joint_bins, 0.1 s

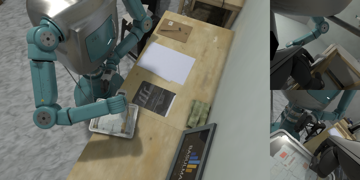R joints 42 45 -45 110 85 -85 -66, 383 -174 26, 2 -4 -100, -39 92 -5, 0, tips 18 39 106, 18 57 108, 6 44 66. L joints 35 17 -102 100 98 37 -74, 262 -167 -4, 37 -70 -61, -28 54 -79, 21, tips 17 -22 107, 17 -72 107, 6 -43 75. Torso joints 235. Camera 683 -482 942, -27 40 -88, 83 56 -1

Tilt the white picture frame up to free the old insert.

128 129 130 127 132 128 126 0 128 129 127 128 128 128 128 128 128 128 128 128 128 128 128 128 56 128 128 128 128 128 128 128 128 128 128
